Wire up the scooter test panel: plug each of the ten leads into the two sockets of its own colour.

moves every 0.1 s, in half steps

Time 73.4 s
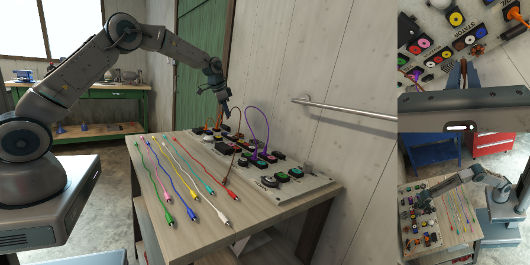C518 R536544456545588513496487599011e437476400

R548538505487480469500
R536552505489482472500
R520564504492486480500
R512566502494492489500
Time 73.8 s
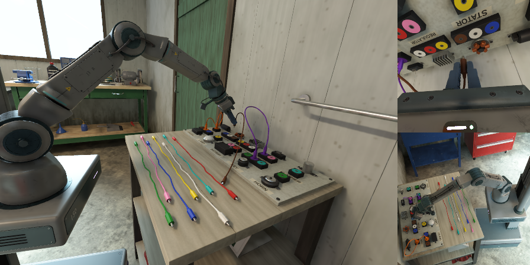C518 R544554457559579513482498598011e438480405

R508554499497498493500
R506540501
R502522500500500500500
hold
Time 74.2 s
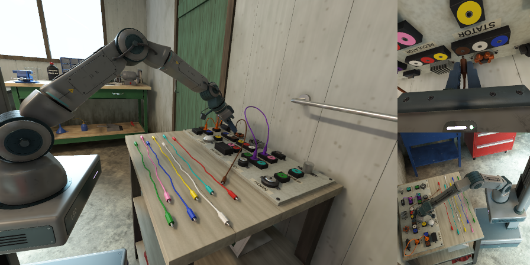C518 R545563457562578512481500598011e439483408

hold
hold
hold
R500504498500500498500
R500508498501500496500
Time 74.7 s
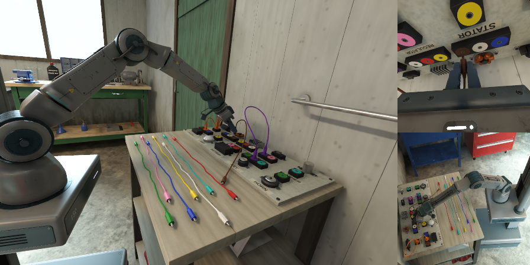C518 R545564457561578513480500598011e439483408

R498512500
R498512500
R500514500
R502516500
